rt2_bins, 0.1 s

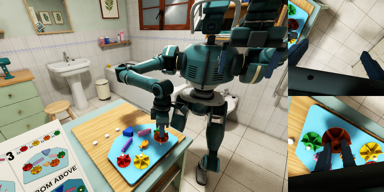R 464 -126 106, 0 -1 -100, 94 35 0, 21. L 402 109 383, 0 0 -100, 0 100 0, 110. Base. Camera 885 11 527, -78 -40 -48, -43 90 -5

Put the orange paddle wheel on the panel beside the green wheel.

0 127 128 127 128 128 128 254 128 128 128 128 128 128 0 128 128 128
